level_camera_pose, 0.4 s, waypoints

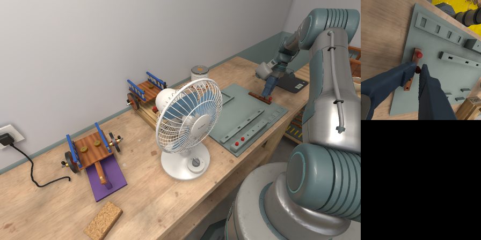R 436 595 786, -25 94 -22, -72 -33 -61, 12. Base. Camera 658, -3 70 71, 100 4 0
R609649447475594478428467439012 B500500500

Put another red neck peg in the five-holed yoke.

R609652447475595479428468439011
